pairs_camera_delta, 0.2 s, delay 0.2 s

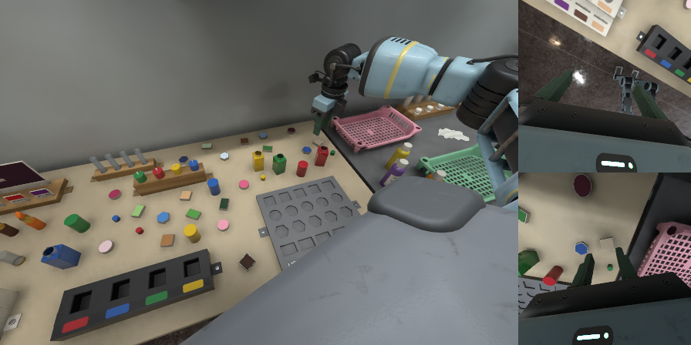R 208 -149 661, -2 64 77, 73 -52 45, 40. L -423 259 156, 0 64 77, 85 -41 34, 110. Base. Head -32 50. Camera 1264, 0 -64 -77

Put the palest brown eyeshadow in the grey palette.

R: position x=+1 y=+8 z=+13 rotation rx=+0.5 ry=+1.0 rz=+1.1 | L: position x=+0 y=+0 z=+0 | base forward=+0 left=+0 turn_left=+0.0
